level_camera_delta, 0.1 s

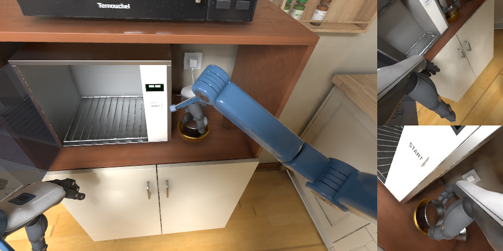R 62 553 595, 18 98 8, -34 -1 94, 99, tips 22 7 177, 34 127 178, 9 126 178, -15 61 79, -31 59 72. L -322 631 221, 0 100 1, -23 1 -97, 136, tips 21 16 175, 30 -149 177, 6 -149 178, -18 -150 173, -40 -147 146. Camera 1445, 5 71 71, 100 -6 0

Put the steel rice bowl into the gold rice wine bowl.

R505493501497508509514t500492500i500508500m500508500r500499503l500498504 L500500500500500500500t500500500i500500500m500500500
